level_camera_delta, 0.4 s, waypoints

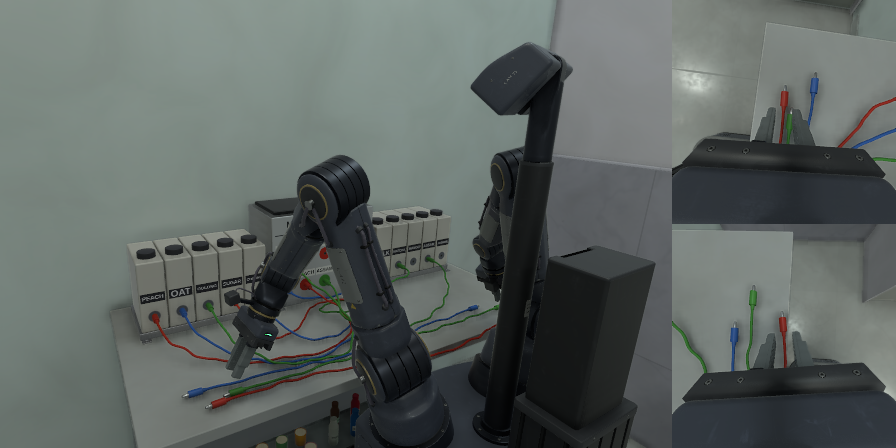R 503 543 1153, 39 87 31, 63 0 -78, 24. L -200 552 799, -41 87 -28, -55 0 83, 24. Base. Camera 632, 1 27 96, 100 -3 0

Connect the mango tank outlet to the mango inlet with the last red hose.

R512550514500500500500 L485539490500499500500 B500500500
